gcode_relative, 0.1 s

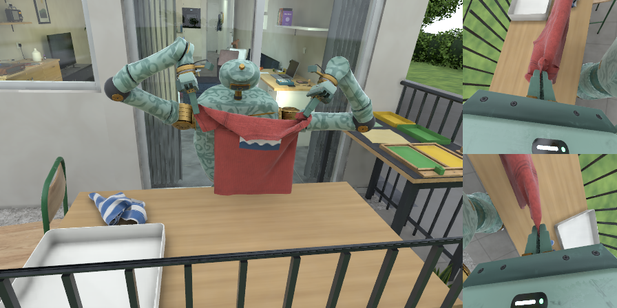R 397 -163 1166, 36 26 -90, 93 -5 36, 3. L 390 230 1163, 39 -56 -73, -91 -14 -38, 4. Base. Camera 1360 -95 1461, -90 6 -43, 4 100 4

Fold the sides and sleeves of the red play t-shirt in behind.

T1 G91 G1 X-11.1 Y-0.2 Z-3.2 A-0.2 B-0.9 C-0.2 S5.1
T2 G91 G1 X-10.5 Y0.1 Z-3.2 A0.7 B-1.5 C0.7 S0.0
